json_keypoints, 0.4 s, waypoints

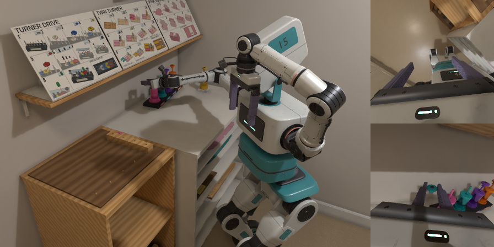R 436 -731 181, 40 -88 -26, -91 -42 0, 33. L 275 133 352, 0 0 -100, 0 -100 0, 128. Base. Camera 818 1035 876, -30 -83 -48, -94 34 0
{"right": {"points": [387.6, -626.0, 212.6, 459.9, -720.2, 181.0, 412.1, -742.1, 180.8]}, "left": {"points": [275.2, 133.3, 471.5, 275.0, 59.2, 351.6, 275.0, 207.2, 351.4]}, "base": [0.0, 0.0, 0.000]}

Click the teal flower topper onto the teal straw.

{"right": {"points": [279.3, -702.9, 263.8, 349.6, -797.3, 232.3, 312.3, -815.9, 232.4]}, "left": {"points": [275.0, 133.3, 471.6, 274.9, 59.1, 351.7, 275.0, 207.1, 351.5]}}
